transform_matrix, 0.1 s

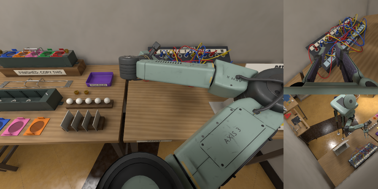R 742 -114 1035, 76 -58 -29, -65 -68 -33, 28. Base. Head -2 47. Camera 236 -3 1312, 68 -2 -73, -3 -100 0
matrix: 0.003 -0.648 0.761 0.742 -0.440 -0.684 -0.581 -0.114 0.898 -0.333 -0.288 1.035; gripper: 0.028
base: 0.000 0.000 0.000
head: -0.034 0.820

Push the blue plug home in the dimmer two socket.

matrix: 0.015 -0.630 0.776 0.721 -0.424 -0.707 -0.566 -0.102 0.905 -0.321 -0.278 1.087
